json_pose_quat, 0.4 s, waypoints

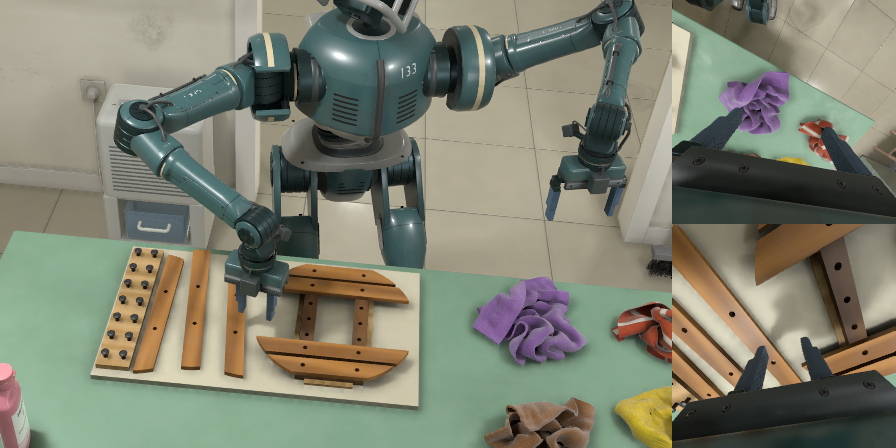R 455 -283 843, 0 0 -100, 47 88 0, 46. L 437 338 1018, 0 0 -100, 0 100 0, 110. Base. Camera 1766 -457 2218, -73 18 -66, 18 98 6
{"right": {"position": [0.455, -0.283, 0.843], "rotation": [0.000, -0.244, -0.970, 0.000], "gripper": 0.046}, "left": {"position": [0.437, 0.338, 1.018], "rotation": [0.000, 0.000, 1.000, 0.000], "gripper": 0.110}, "base": [0.000, 0.000, 0.000]}

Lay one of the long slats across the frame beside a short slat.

{"right": {"position": [0.426, -0.318, 0.839], "rotation": [0.000, -0.063, -0.998, 0.002]}}
